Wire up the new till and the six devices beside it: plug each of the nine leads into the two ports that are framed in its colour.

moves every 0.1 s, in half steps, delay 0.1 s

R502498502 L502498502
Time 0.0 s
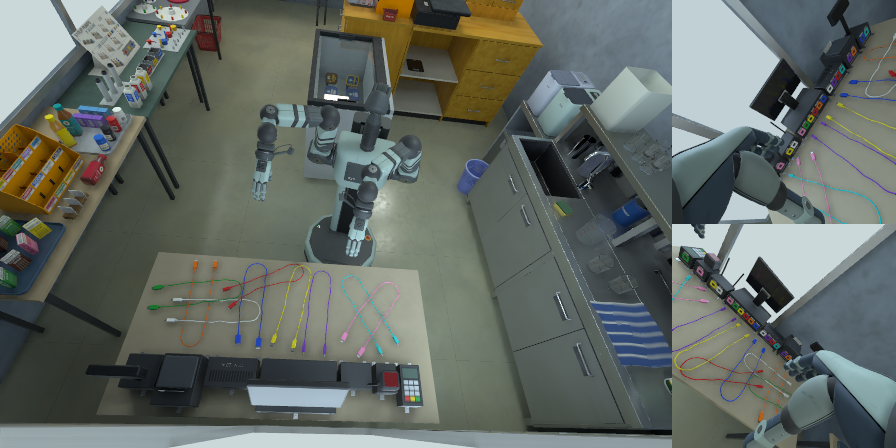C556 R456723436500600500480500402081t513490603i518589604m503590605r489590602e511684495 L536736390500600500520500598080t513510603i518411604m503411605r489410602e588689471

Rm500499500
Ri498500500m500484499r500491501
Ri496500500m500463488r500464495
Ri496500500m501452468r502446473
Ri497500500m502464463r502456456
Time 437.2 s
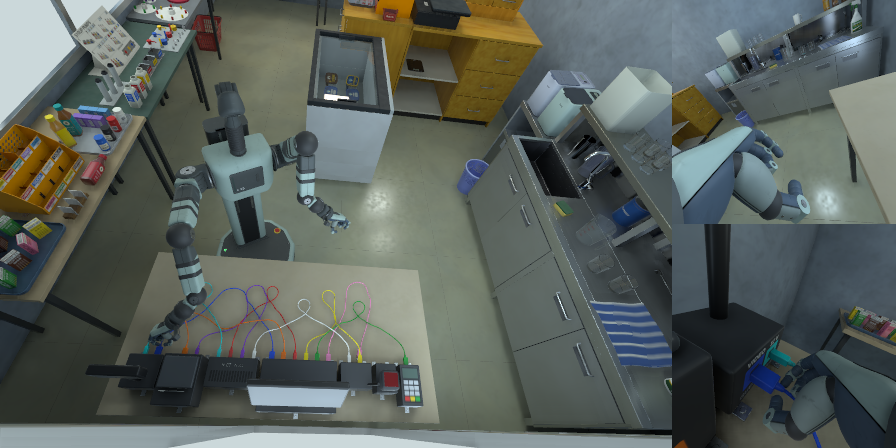C556 R365824316499586450400500503005t515526591i515550592m506537562r492534556e387741391 L536799441520591463412500452022t514484590i514437591m505464562r492466555e490696471

Rt500503500i501495500
Rt500503500i499500500
Rt500504500i500501500
Rt500504500
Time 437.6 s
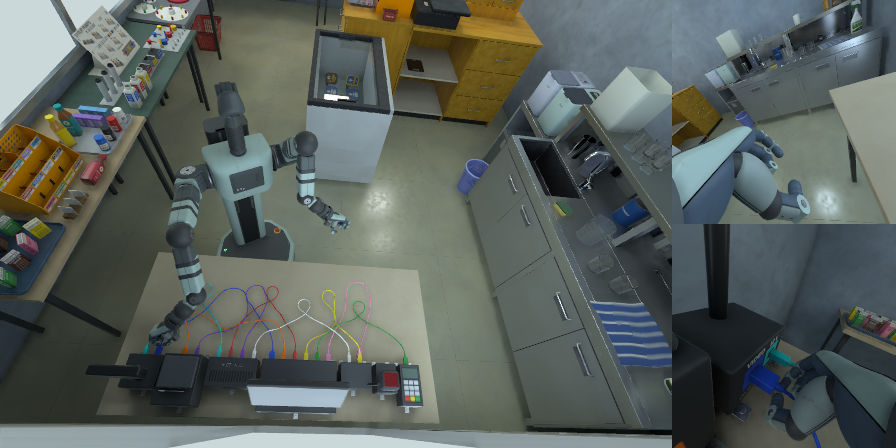C556 R365824316499586450400500503001t515529591i515548592m506536562r492534556e387741391 L536799441520591463412500452022t514484590i514437591m505464562r492466555e490696471

Rt500504500
Rt500504500
Rt500504499
Rt500502498i500496498
Rt501505496i501492496m500500497r500500498
Rt501507495i502491495
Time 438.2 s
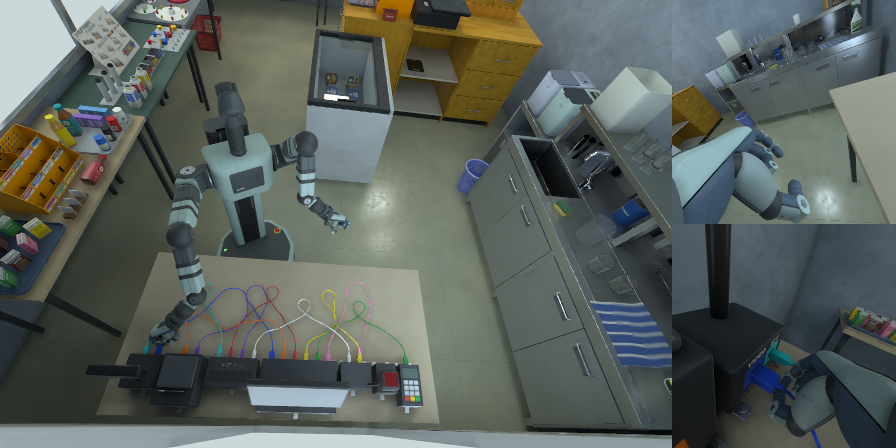C556 R365824316499586450400500503000t515533591i515549592m506537562r492534556e387741391 L536800441520591463412500452022t514484590i514437591m505464562r492466555e490696471

R500496500r500500497
R501496496m500500497
R502494491i501492496r500500498
R503494487t501508496i500491495m500500497r500500498
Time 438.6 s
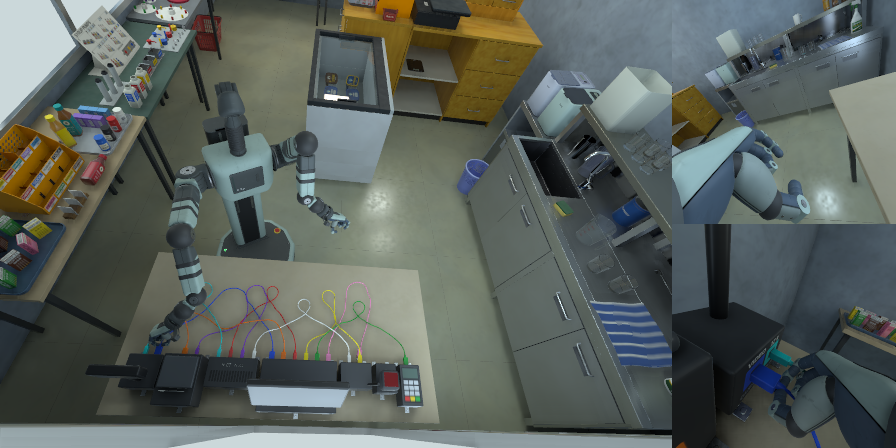C556 R365824316499587450400500503000t515534589i517547591m506537559r492534553e387743391 L536799441520591463412500452022t514484590i514437591m505464562r492466555e490696471

R507494482t501510495i500490494m500500497r500500498
R508492480t502511494i501489494r500500498
R509492482m500500498r500500498
Rm500500498r500500498
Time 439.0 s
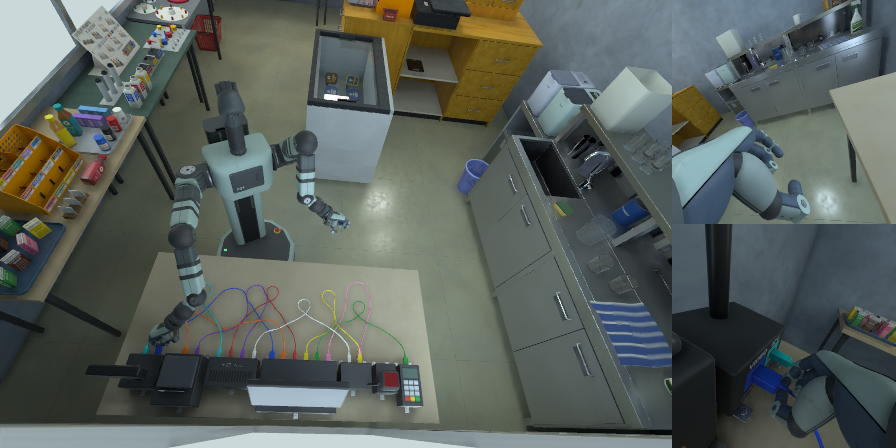C556 R365824315498587451400500504000t514534589i516547590m506537556r492534550e388744391 L536799441520591463412500452022t514484590i514437591m505464562r492466555e490696471

Rm500500498r500501498
hold
R507492484
R504496497m500501499r500501499
R500498510
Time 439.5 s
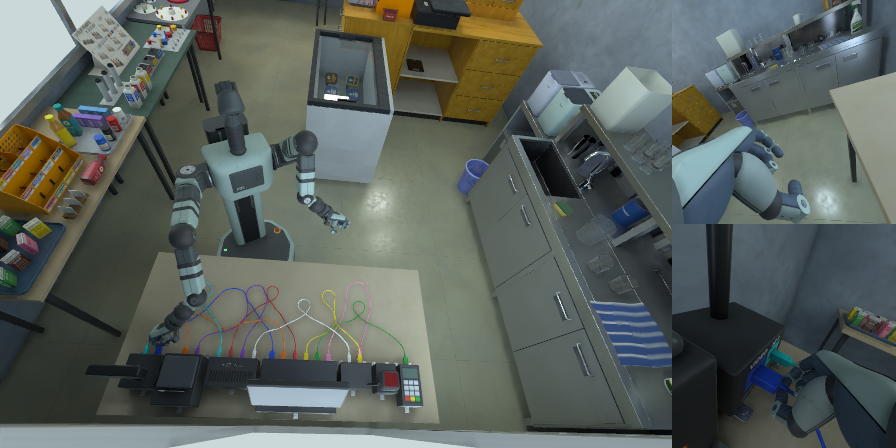C556 R365824315498587450400500504000t513535589i516547590m506537553r492535548e388744391 L536799441520591463412500452022t514484590i514437591m505464562r492466555e490696471

R499498513t502503498i502494496m500500502r500500501
R500494510t500492502i499507500m500500504r500499504
Rt499484502i498514501m500497507r500497506
Rt499484502i497515501m499498508r500498506
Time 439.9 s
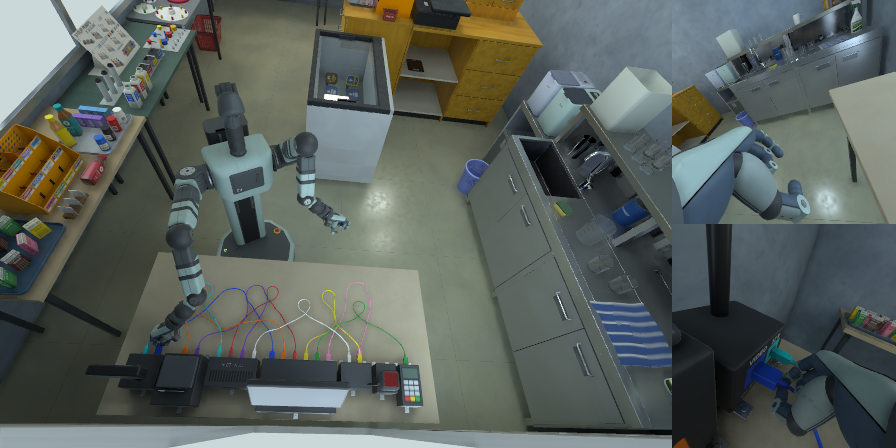C556 R365825316499586450400500502000t515536588i517545590m506537554r492535549e386741391 L536800440520591463412500452022t514484590i514437591m505464562r492466555e490696471

Ri498511501m499500508r500499505
Ri499504500m499502506
Rm500502504
Ri500499500 L502500502t500498500i500501500
